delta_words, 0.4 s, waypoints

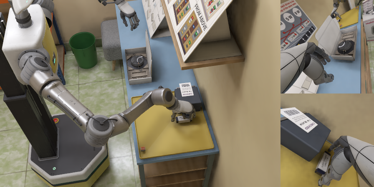R 138 1337 942, 0 100 0, 99 0 11, 64, tips 10 -4 134, 16 104 135, 6 47 80, -11 43 72. L -140 1235 1555, 6 100 -6, -74 9 67, 40, tips 14 -23 134, 25 -79 136, 6 -79 136, -11 -79 132. Base. Camera 2170, -5 77 64, 100 6 0

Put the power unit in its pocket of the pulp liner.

R left 1 down 5 away 1 ccw 1 close 3t500502500i500501500m500500501r500500500 L right 0 open 1t500500500m501500500r500500500 B501499500
